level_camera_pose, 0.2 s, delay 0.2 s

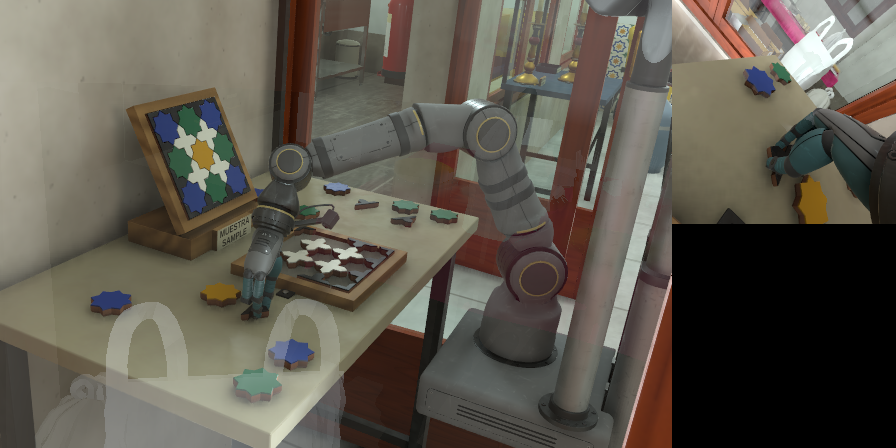R -70 518 939, 0 100 0, -37 0 -93, 7, tips 13 24 105, 13 51 107, 5 36 62. Base. Camera 533, 3 37 93, 100 -8 0
R482630485500600500463500407007t500500500i500500500m500500500 B500500500

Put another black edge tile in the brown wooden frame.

R483624487500600500463500407000t501511496i502489495m500500497
